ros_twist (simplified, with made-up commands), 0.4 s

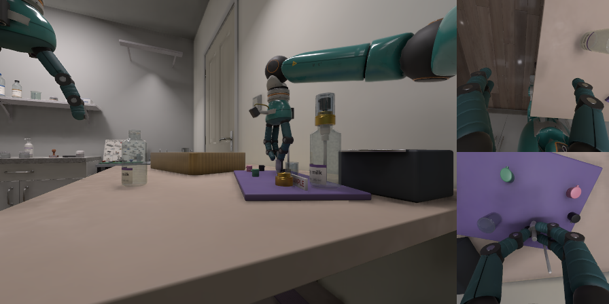R 575 -383 913, 1 -1 -100, 99 -15 1, 8, tips 0 -13 145, 12 12 146, -12 14 146. L 549 128 989, 0 0 -100, 0 -100 0, 126, tips 0 75 145, 12 -74 147, -12 -74 147. Base. Head -25 0. Camera 170 -38 922, 90 -43 0, -43 -90 0

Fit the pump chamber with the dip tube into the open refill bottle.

right_twist: {linear: {x: 0.002, y: -0.007, z: 0.101}, angular: {x: -0.01, y: -0.02, z: -0.34}}
right_gripper: {position: 0.000}
right_thumb: {thumb_x: 0.000, thumb_y: 0.007, thumb_z: -0.002}
right_index: {index_x: 0.000, index_y: -0.005, index_z: -0.002}
right_middle: {middle_x: 0.000, middle_y: -0.003, middle_z: -0.002}
left_twist: {linear: {x: 0.000, y: 0.000, z: 0.000}, angular: {x: 0.00, y: 0.00, z: 0.00}}
left_gripper: {position: 0.126}
left_thumb: {thumb_x: 0.000, thumb_y: 0.000, thumb_z: 0.000}
left_index: {index_x: 0.000, index_y: 0.000, index_z: 0.000}
left_middle: {middle_x: 0.000, middle_y: 0.000, middle_z: 0.000}
cmd_vel: {linear: {x: 0.000, y: 0.000}, angular: {z: 0.000}}
head: {pan: 0.00, tilt: 0.00}
